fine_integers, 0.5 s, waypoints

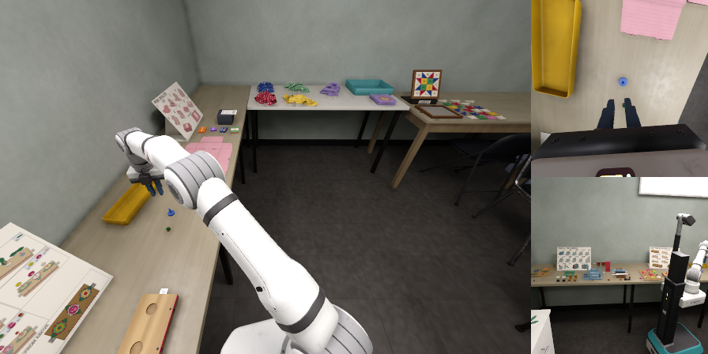R 638 420 141, 0 0 -100, 1 -100 0, 17. Base. Head -12 40. Camera 7 132 683, 75 -16 -64, -21 -98 0
63837,41960,14107,31396,110,-59,1735,0,0,0,-2159,6980

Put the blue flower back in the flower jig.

64768,40659,7261,31394,-173,-56,1735,227,-30,101,-2157,6980
